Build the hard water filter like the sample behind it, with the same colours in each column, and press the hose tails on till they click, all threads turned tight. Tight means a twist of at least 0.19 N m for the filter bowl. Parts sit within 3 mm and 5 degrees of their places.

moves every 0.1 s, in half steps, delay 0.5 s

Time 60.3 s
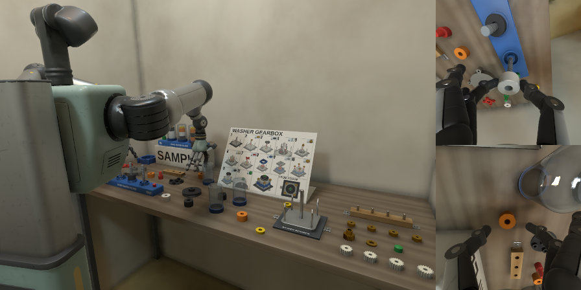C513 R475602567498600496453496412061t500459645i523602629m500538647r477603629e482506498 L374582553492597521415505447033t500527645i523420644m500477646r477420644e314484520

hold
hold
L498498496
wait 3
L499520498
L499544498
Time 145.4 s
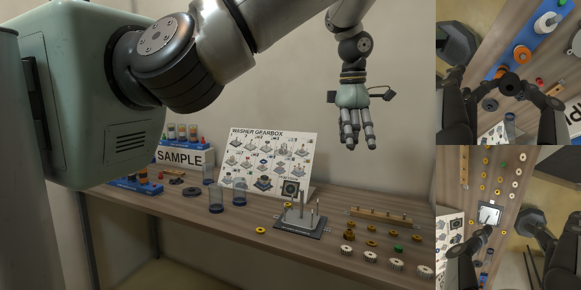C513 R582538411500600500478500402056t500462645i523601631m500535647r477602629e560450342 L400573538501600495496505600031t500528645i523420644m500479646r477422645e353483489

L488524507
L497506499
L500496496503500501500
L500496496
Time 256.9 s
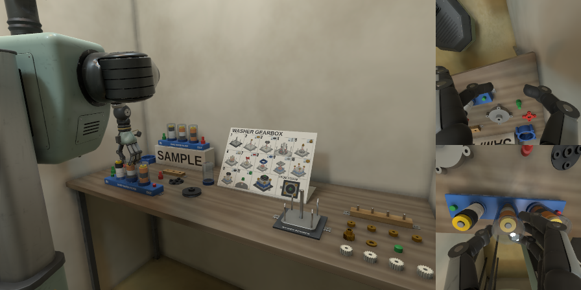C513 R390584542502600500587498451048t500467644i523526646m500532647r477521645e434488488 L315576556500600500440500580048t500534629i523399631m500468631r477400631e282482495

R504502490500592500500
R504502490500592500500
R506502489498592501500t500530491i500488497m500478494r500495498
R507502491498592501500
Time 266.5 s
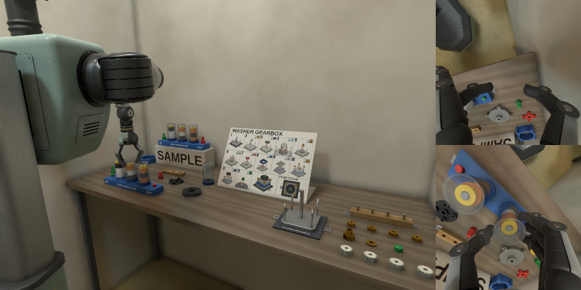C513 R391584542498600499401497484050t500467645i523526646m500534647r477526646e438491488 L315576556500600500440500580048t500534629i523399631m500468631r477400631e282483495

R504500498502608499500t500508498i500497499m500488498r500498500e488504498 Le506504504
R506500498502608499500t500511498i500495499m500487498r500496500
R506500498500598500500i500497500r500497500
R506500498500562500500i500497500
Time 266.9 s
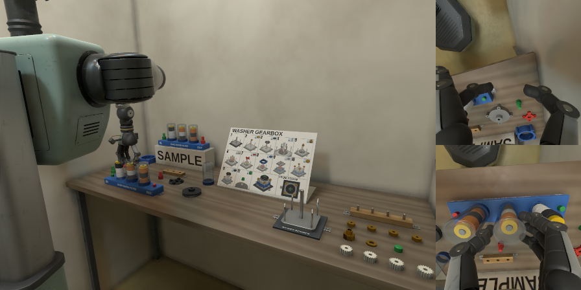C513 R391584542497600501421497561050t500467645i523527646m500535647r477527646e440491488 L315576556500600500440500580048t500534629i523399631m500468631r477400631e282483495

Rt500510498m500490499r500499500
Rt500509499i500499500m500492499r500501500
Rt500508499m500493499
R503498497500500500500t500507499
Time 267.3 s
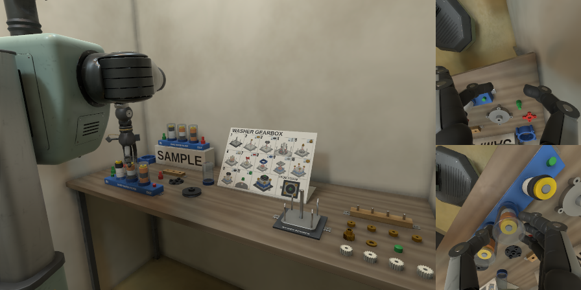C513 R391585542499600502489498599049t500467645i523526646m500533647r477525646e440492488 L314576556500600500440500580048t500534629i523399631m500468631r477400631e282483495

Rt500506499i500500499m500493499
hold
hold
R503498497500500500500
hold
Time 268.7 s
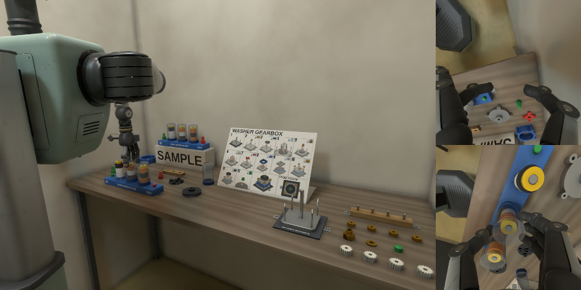C513 R391585542499600502508498600050t500466645i523527646m500534647r477526646e440494488 L315576556500600500440500580048t500534629i523399631m500468631r477400631e282482495

R501498497500400500500t500495500i500506500m500505500r500507500e488476498
R500498496500398500500t500493499i500511500m500506499r500511500
R501498497500398500500t500495499i500509500m500504499
R503498497498398501500t500498500i500506501m500501500
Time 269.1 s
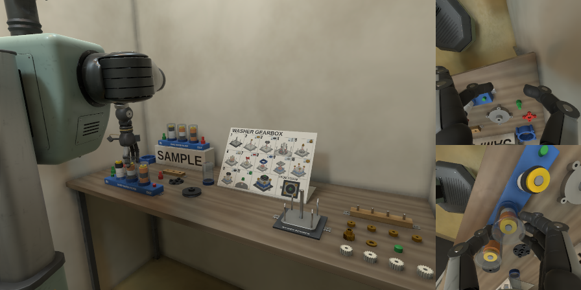C513 R391585542499600502493498600053t500464645i523528646m500535647r477527646e440492488 L315576556500600500440500580048t500534629i523399631m500468631r477400631e282483495

R503496497497400499500m500499500
R503496497500400500500t500501500e481498497
R501498497500400500500e487508499
R503500497500400500500e484508498
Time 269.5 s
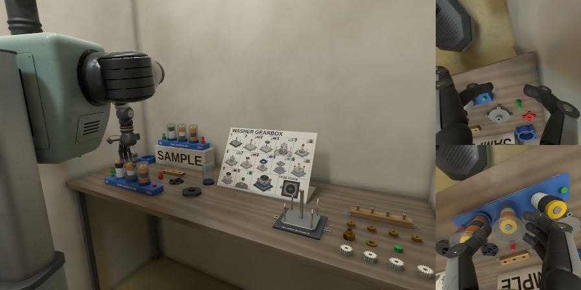C513 R391585542498600502428498569062t500459645i523535646m500540647r477535646e439487488 L315576556500600500440500580048t500534629i523399631m500468631r477400631e282482495

R503498497500398500500e484508498
R503496497500400500500e487508499
R500498496500400500500e487506499
R501500497500398500500e487510499
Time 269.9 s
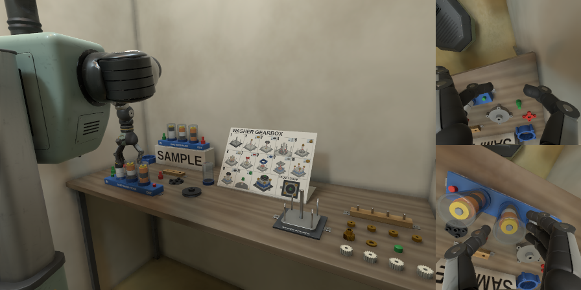C513 R391585542498600499400498499063t500459645i523539647m500540647r477538646e437484487 L315576556500600500440500580048t500534629i523399631m500468631r477400631e282482495

R503498497500398500500e481512497
R500498496499400498500e485510500
R502498495500400500500e486506497
R502500495498398501500e488504498
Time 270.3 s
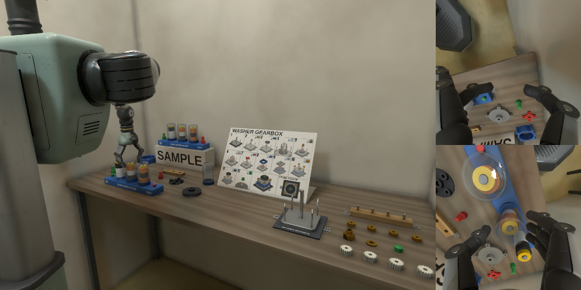C513 R391585542499600498428498430063t500459645i523539647m500539647r477538646e435484487 L315576556500600500440500580048t500534629i523399631m500468631r477400631e282482495

R503496497500398500500e486506497
R501496497500400500500e491504499
R507500497500402500500e496508500
R506500498500400500500e498508501
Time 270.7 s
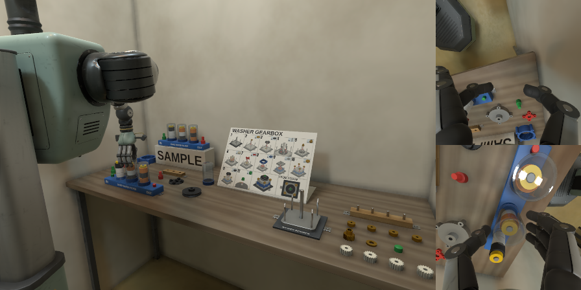C513 R391585542500600498497498400063t500459645i523539647m500539647r477538646e434485487 L315576556500600500440500580048t500534629i523399631m500468631r477400631e282482495

R503498497500398500500e496504500
R502500495500400500500e493500499
R502498495500398500500e500502500
R506500498500398500500r500504501e500504500
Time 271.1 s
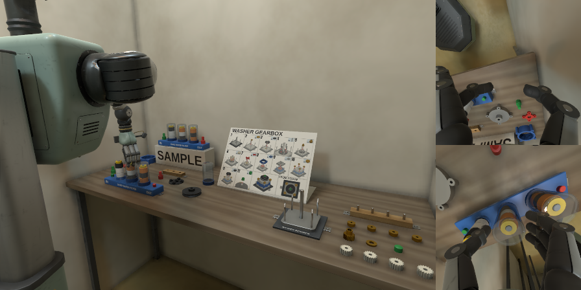C513 R391585542502600499567498426063t500459645i523538647m500539647r477538646e433485487 L314577556500600500440500580048t500534629i523399631m500468631r477400631e282483495

R504500498500400500500
R503496497500408500500
R500496496500442500500
hold
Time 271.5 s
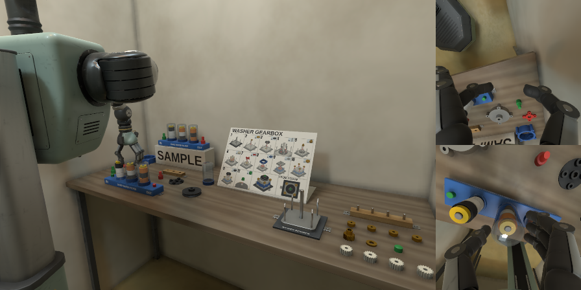C513 R391585542502600500600498494063t500459645i523539647m500539647r477536646e433484487 L315576556500600500440500580048t500534629i523399631m500468631r477400631e282482495

hold
R503500497
Rt500502500i500498500m500498500r500498500
Rt500505500i500495500m500495500r500495500
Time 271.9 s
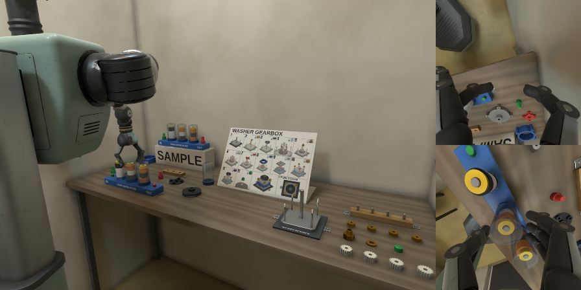C513 R391585542501600502580498560063t500459645i523539647m500539647r477539647e434481487 L315576556500600500440500580048t500534629i523399631m500468631r477400631e282482495

R501498497500502500500m500495500
R501498497500504500500t500505500i500495500m500495500r500495500
R503498497500504500500t500499500i500495500m500495500r500495500
R503498497500510500500t500501500i500499500m500499500r500499500
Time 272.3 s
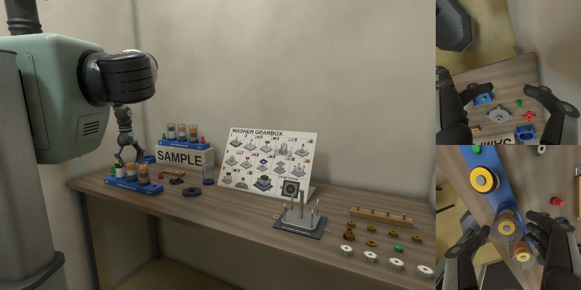C513 R391585542501600502578498563062t500459645i523539647m500539647r477539647e434481487 L315576556500600500440500580048t500534629i523399631m500468631r477400631e282483495

R503498497500522500500t500511498i500495499m500495499r500495499
R503498497500552500500t500528492i500488497m500488497r500488497
R504498498503584501500t500542483i500480494m500479494r500479494
R506498500502600499500t500540483i500482495m500477494r500482495
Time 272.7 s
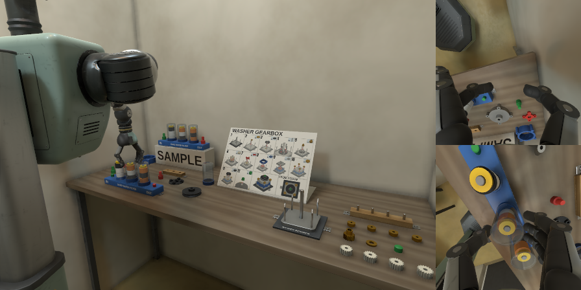C513 R391585542501600502579498561054t500462645i523534647m500534647r477534647e434481487 L315576556500600500440500580048t500534629i523399631m500468631r477400631e282483495

R509496501500600500500t500537485i500484496m500473493
R508496499502600499500t500531489i500488498m500479496r500490498
R508498499502602499500t500525493i500491499m500482497r500493499
R508498499502602499500t500521495i500493499m500485498r500495500
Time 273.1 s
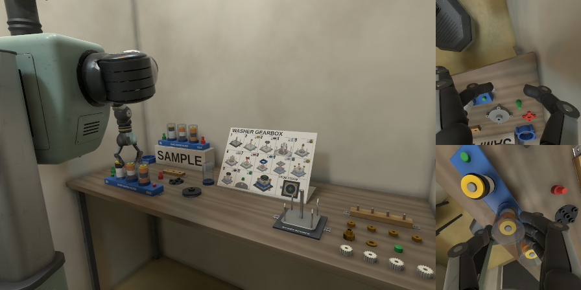C513 R390585542502600501593498536049t500467644i523526645m500533646r477526645e434483487 L314576556500600500440500580048t500534629i523399631m500468631r477400631e282483495

R507498497502604499500t500518496i500495499m500486498r500497500e492510501
R507498497502602499500t500516497i500497499m500488498r500498500e492500501
R507498497502600499500t500513497i500498499m500490498r500499500e494504502
R507498497503602501500t500511498i500499500m500491499r500501500e501506502
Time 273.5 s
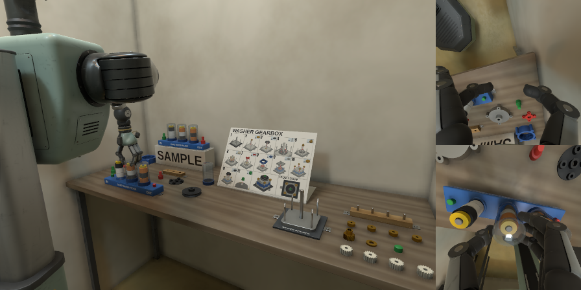C513 R390585542502600500593498462048t500468644i523525645m500533647r477524645e434489487 L314576556500600500440500580048t500534629i523399631m500468631r477400631e282483495

R507498497503602501500t500510498i500499500e502500499
R507500497500602500500i500499500m500488498e496502502
R507498495500600500500e500510500
R507498495502600499500r500499500e504506500
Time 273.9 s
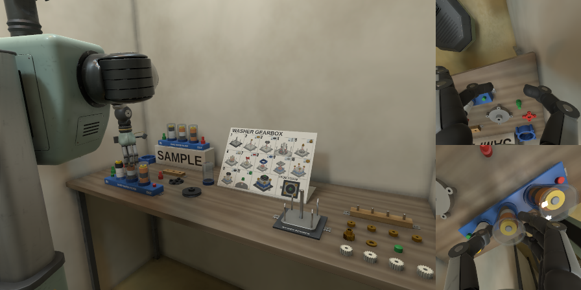C513 R390585542501600498540498408049t500467645i523525646m500533647r477525646e433491488 L314576556500600500440500580048t500534629i523399631m500468631r477400631e282483495

R507500495502602499500e503502501
R507500495502600499500e502506499
R505500496502604499500e501504502
R505498496500600500500e501504502
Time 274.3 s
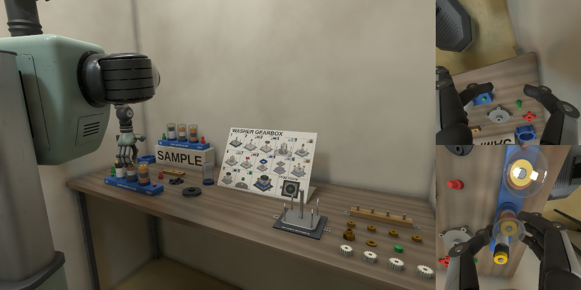C513 R391585543499600498474497404049t500467645i523526646m500534647r477526646e435491488 L315577556500600500440500580048t500534629i523399631m500468631r477400631e282483495

R505500496500600500500e500508500
R505500496502602499500e500506500
R505500496501602497500e496500500 Le504502505
R505500496502602499500
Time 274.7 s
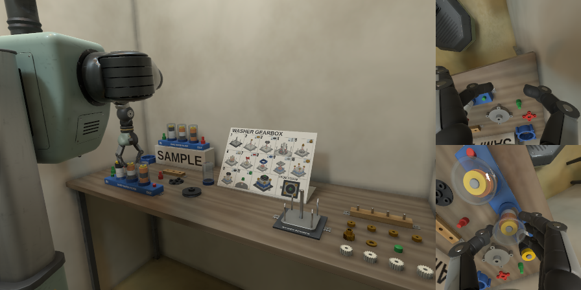C513 R391585543498600499410497457049t500467645i523526646m500534647r477526646e437491488 L315577556500600500440500580048t500534629i523399631m500468631r477400631e282482495

R503498497502602499500t500509498m500489498e496506500
R504500498500600500500e489496500
R504500498500600500500m500488498e487500499
R504498498500602500500e487502501
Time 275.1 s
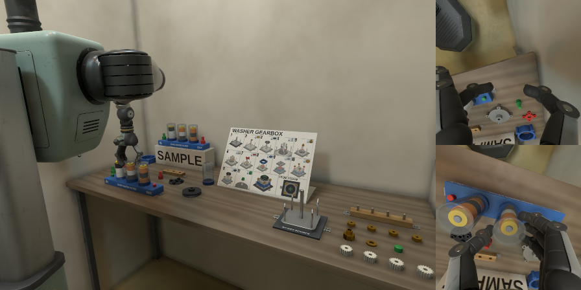C513 R391585542497600500405497531049t500467645i523526646m500534647r477526646e439492488 L315576556500600500440500580048t500534629i523399631m500468631r477400631e282482495

R504500498500596500500t500511498i500497499m500487498r500498499
R506500498501560497500
R506498498
Rm500488498r500499500
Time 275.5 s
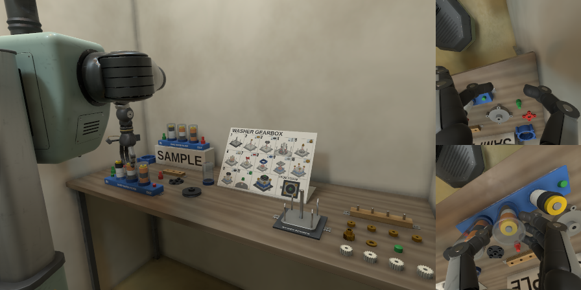C513 R391585542498600502453497588049t500467645i523526646m500534647r477526646e440492488 L315577556500600500440500580048t500534629i523399631m500468631r477400631e282482495

R506498498500500500500t500512498
R503498497
hold
hold
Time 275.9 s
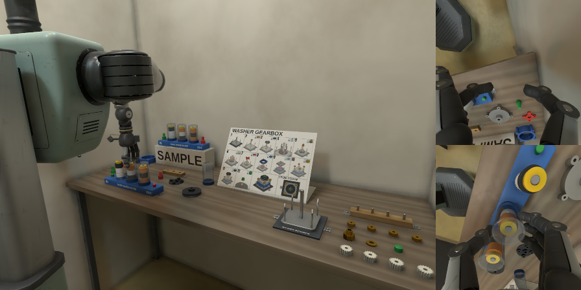C513 R391585542499600502506498600049t500466645i523526646m500533647r477525645e439493488 L314576556500600500440500580048t500534629i523399631m500468631r477400631e282482495

hold
R506498498500498500500t500511498m500490498
R506498498500494500500t500504499i500499500m500496499r500499500
R506498498500488500500t500499500i500501500m500501500r500501500
R506498498500476500500
R506498498500444500500t500499500i500501500m500501500r500502500
R504498498500414500500i500501500m500501500r500502500
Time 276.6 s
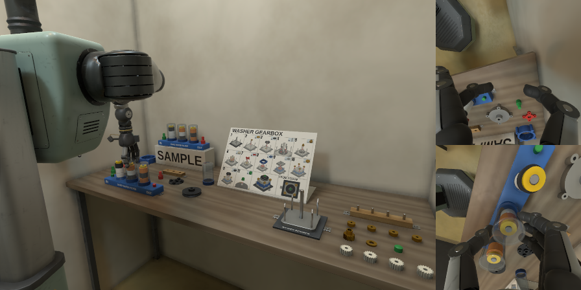C513 R391585542499600502507498600049t500466645i523526646m500533647r477525646e439493488 L315576556500600500440500580048t500534629i523399631m500468631r477400631e282482495

R501498497500400500500t500498500i500502500m500503500r500503500
R500498496500400500500t500494500i500507500m500506500r500508500e488476498
R501498497500400500500t500493500i500512500r500511501
R501496497500398500500t500496500i500509501m500503500
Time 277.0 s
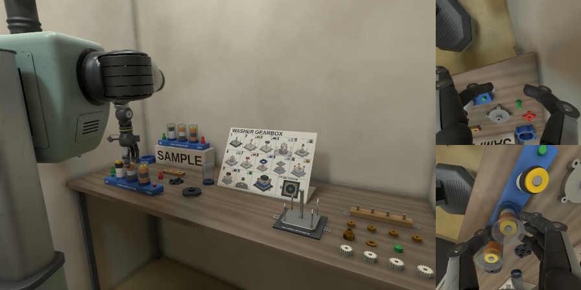C513 R391585542499600502498498600052t500464645i523527646m500534647r477526646e439493488 L314576556500600500440500580048t500534629i523399631m500468631r477400631e282482495

R503498497498400501500t500499500m500500499
R503498497498400501500m500499500e484498498
R501498497500400500500e487510499
R501498497500398500500r500501500e487506499
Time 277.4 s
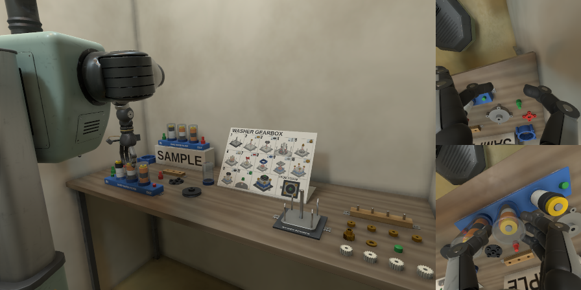C513 R391586542498600501434498575057t500463645i523530646m500537647r477529646e439488488 L315576556500600500440500580048t500534629i523399631m500468631r477400631e282482495

R502498495500400500500e487506499
R503498497500398500500e487506499
R503500497500398500500e484510498
R503498497499400498500e482512499
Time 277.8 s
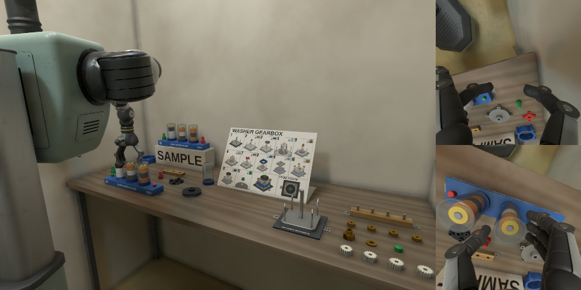C513 R391585542498600499400498508063t500459645i523539647m500539646r477538647e437484488 L315576556500600500440500580048t500534629i523399631m500468631r477400631e282482495

R501496497500400500500e484508498
R500498496500398500500e483510496
R503498497500398500500e486510497
R502498495500398500500e488508498
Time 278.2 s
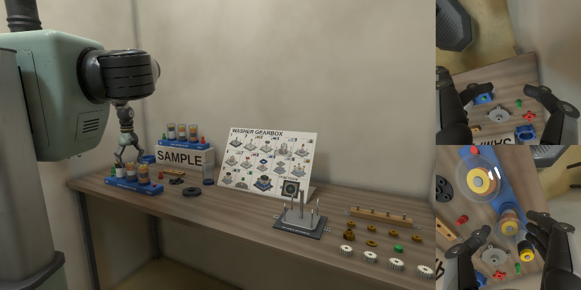C513 R391585542498600498423498436062t500459645i523539647m500539647r477538647e435484487 L315576556500600500440500580048t500534629i523399631m500468631r477400631e282482495

R503498497500400500500e491504499
R503500497500398500500e488506496
R511500500499398498500e494504500
R508502499500398500500i500501500e501504502
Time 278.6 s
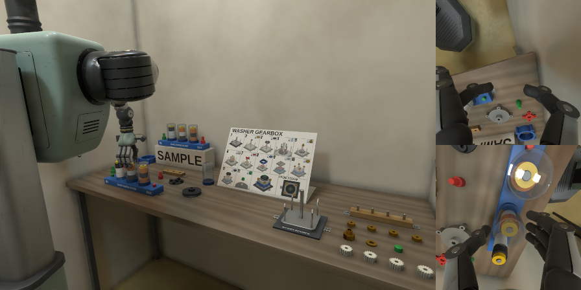C513 R391585543500600498489498401062t500459645i523539647m500539647r477539647e434485487 L315576556500600500440500580048t500534629i523399631m500468631r477400631e282482495

R506500498501398502500e503502501
R502498495498398501500e501506502
R506498498500398500500r500504500e500502500
R506502498500398500500r500507500e507500501
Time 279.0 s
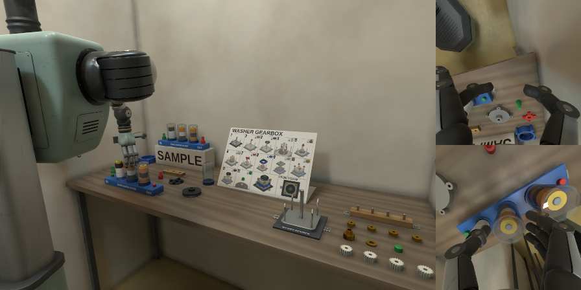C513 R390585542502600498561498421062t500459645i523538647m500539647r477539647e432485487 L314577556500600500440500580048t500534629i523399631m500468631r477400631e282483495

R506500500501396502500r500507500
R504498498501404502500r500502500
R501496497500442500500
R500498494r500499500
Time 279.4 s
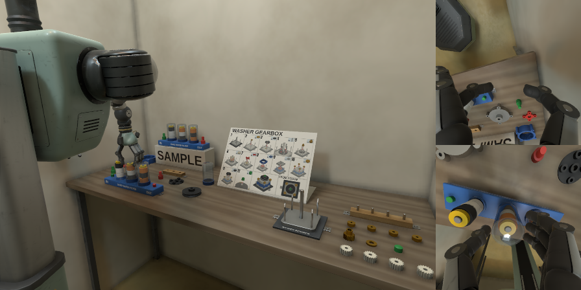C513 R391585542502600500599498486062t500459645i523539647m500539647r477533646e433485487 L315576556500600500440500580048t500534629i523399631m500468631r477400631e282482495

hold
hold
Rt500502500i500498500m500498500r500498500
R503498497501502502500t500505500i500495500m500495500r500495500
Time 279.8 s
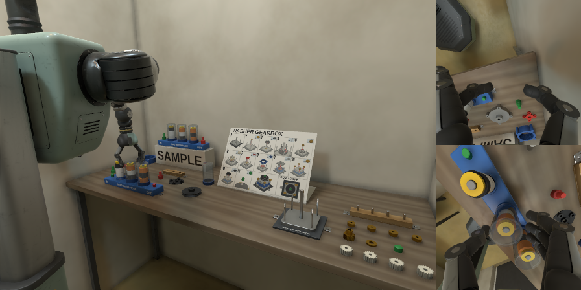C513 R392586543501600502582498558062t500459645i523539647m500539647r477540646e434482487 L315576556500600500440500580048t500534629i523399631m500468631r477400631e282482495

R503498497500504500500t500509500i500491500m500491500r500492500
R503498497500506500500t500511500i500494500m500495500r500490500
R501498497500510500500t500499500i500495500m500495500r500495500
R504498498502520499500i500495500m500499500r500495500
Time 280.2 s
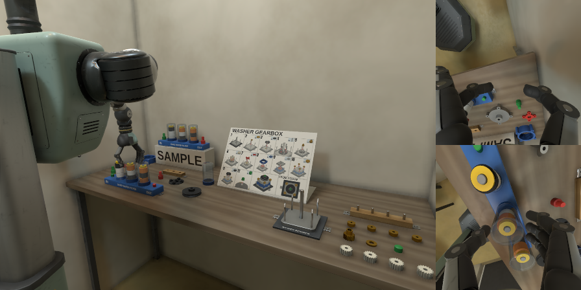C513 R391586542501600502576498564062t500459645i523539647m500539647r477540646e434481487 L314576556500600500440500580048t500534629i523399631m500468631r477400631e282482495

R504498498502552499500t500509498i500495499m500495499
R503500497500584500500t500529492i500488497m500486497r500488497
R503500497500598500500t500543483i500481494m500478494r500481494
R506498498502600499500t500544479i500481493m500475492r500481493
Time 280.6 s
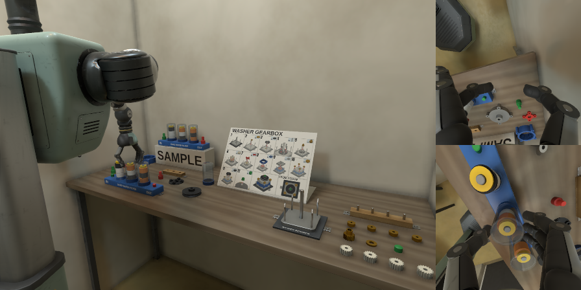C513 R391586542501600501578498562052t500463645i523532647m500533647r477533647e434482487 L315576556500600500440500580048t500534629i523399631m500468631r477400631e282482495

R507498497502602499500t500543480i500482494m500471491r500482494
R507498497500600500500t500540483i500483495m500472492r500484495
R507498497500602500500t500538484i500484495e490520502
R507498497502600499500t500537485i500485496m500473493r500485496e492506501
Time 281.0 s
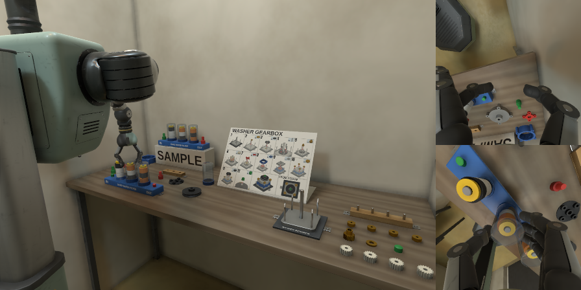C513 R391586542502600501596498529049t500465645i523526646m500532647r477527646e434485487 L315576556500600500440500580048t500534629i523399631m500468631r477400631e282482495

R507498497502600499500t500536486i500486496m500474493r500486496e492504501
R507498497502602499500t500535486e493506499
R507498497502602499500t500534487m500475493e496506502
R507498497503602501500i500487496r500487496e500506500
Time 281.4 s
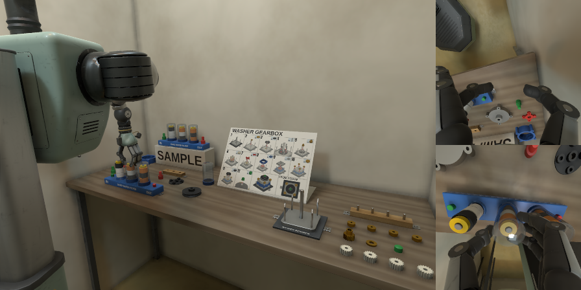C513 R390586542502600499589498454047t500468644i523523645m500532647r477524645e434491488 L314576556500600500440500580048t500534629i523399631m500468631r477400631e282482495

R507498497503600501500e505506502
R507498495502602499500e501502502
R507498495502602499500e503502501
R506498498502602499500e502504499
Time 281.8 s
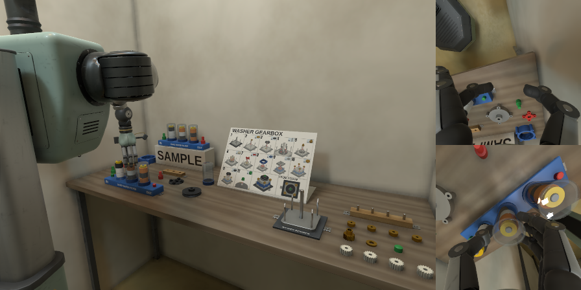C513 R391586543501600498533497406047t500468644i523523645m500533647r477524645e433491488 L314576556500600500440500580048t500534629i523399631m500468631r477400631e282482495

R506498498502604499500e502506499
R505498496504602498500t500533488r500487497e505504502
R505498496502602499500e504504500
R506498498502596499500e500504500
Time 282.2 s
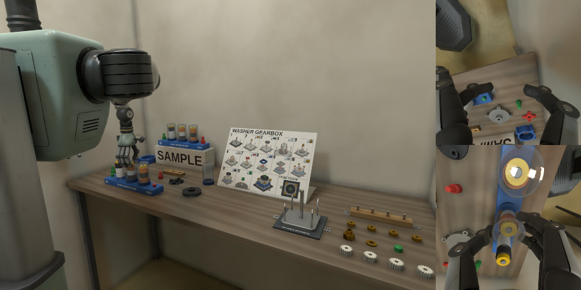C513 R391586542499600497458497409047t500468644i523523645m500533647r477524645e435492488 L315577556500600500440500580048t500534629i523399631m500468631r477400631e282482495

R506498498501562497500
R502498499500478500500t500532488i500490497r500483495 L501498497
Ri500493498r500480494
hold
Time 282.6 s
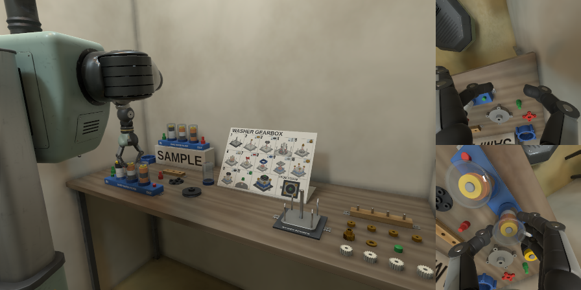C513 R391586542497600499407497464048t500468644i523523645m500533647r477524645e438492488 L315576556500600500440500580048t500534629i523399631m500468631r477400631e282482495

hold
hold
R501498502503512501500t500530490r500482495
R501498502503522501500t500529490i500493498m500475494
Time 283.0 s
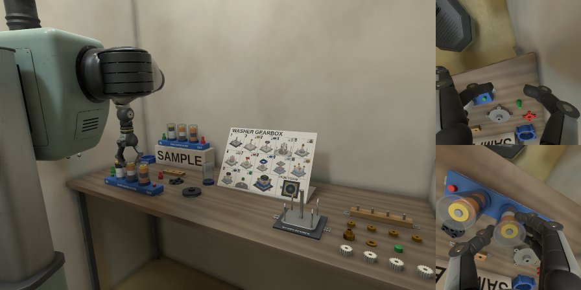C513 R391586541497600499400497495047t500468644i523520645m500533647r477527646e439492488 L315576556500600500440500580048t500534629i523399631m500468631r477400631e282481495

R501498502500516500500t500528490i500495498m500476494r500483495
Rt500528491
Rt500527491
Rm500477494
